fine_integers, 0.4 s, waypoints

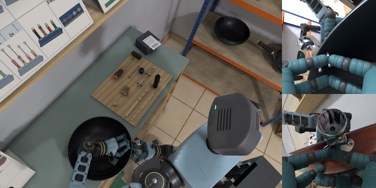R 262 193 62, 53 79 32, 84 -44 -32, 0, tips 19 -5 108, 19 8 109, -19 -13 100, -19 -13 121. L 283 181 71, -31 -82 -48, -16 54 -82, 0, tips 19 6 109, 19 -8 109, -19 -5 108, -19 5 108. Base. Camera 105 348 1090, 32 -34 -88, -60 -80 9
26162,19251,6167,-13444,-4458,-15516,0,1857,-498,10772,1857,797,10873,-1857,-1305,9963,-1857,-1323,12141,28262,18079,7054,-119,-24327,13501,0,1858,647,10877,1857,-824,10871,-1857,-516,10759,-1857,489,10774,0,0,0

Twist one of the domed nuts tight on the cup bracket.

26199,19307,6230,-13440,-4436,-15529,0,1857,-403,10746,1857,554,10726,-1857,-1483,9867,-1857,-1167,12129,28171,17660,7603,-4288,-24610,15950,40,1858,-456,9976,1857,826,9419,-1857,838,9507,-1857,-863,9522,2,-10,0
